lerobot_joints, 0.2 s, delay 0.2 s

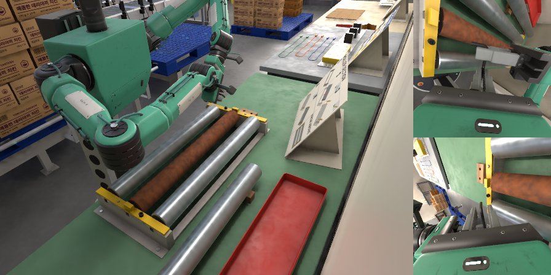R joints 85 26 -85 113 90 -49 -94, 484 108 1010, 0 71 -71, -1 -71 -71, 26. L joints -49 128 44 130 139 -29 38, 436 109 1023, -1 -70 -71, -1 -71 70, 6. Torso joints 603. Base. Camera 856 -779 1517, -36 72 -59, 91 41 -6
{"right_j1.pos": 85.1, "right_j2.pos": 26.0, "right_j3.pos": -85.2, "right_j4.pos": 112.6, "right_j5.pos": 90.5, "right_j6.pos": -49.1, "right_j7.pos": -94.4, "right_grip.pos": 23, "left_j1.pos": -49.3, "left_j2.pos": 128.4, "left_j3.pos": 43.6, "left_j4.pos": 129.8, "left_j5.pos": 138.7, "left_j6.pos": -29.2, "left_j7.pos": 38.1, "left_grip.pos": 5, "t1.pos": 603.4, "forward.pos": 0.0, "left.pos": 0.0, "turn_left.pos": 0.0}

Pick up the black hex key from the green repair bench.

{"right_j1.pos": 85.2, "right_j2.pos": 26.1, "right_j3.pos": -85.2, "right_j4.pos": 112.7, "right_j5.pos": 90.3, "right_j6.pos": -49.1, "right_j7.pos": -94.1, "right_grip.pos": 0, "left_j1.pos": -49.4, "left_j2.pos": 128.2, "left_j3.pos": 43.6, "left_j4.pos": 129.8, "left_j5.pos": 138.8, "left_j6.pos": -29.3, "left_j7.pos": 38.0, "left_grip.pos": 0, "t1.pos": 603.4, "forward.pos": 0.0, "left.pos": 0.0, "turn_left.pos": 0.0}
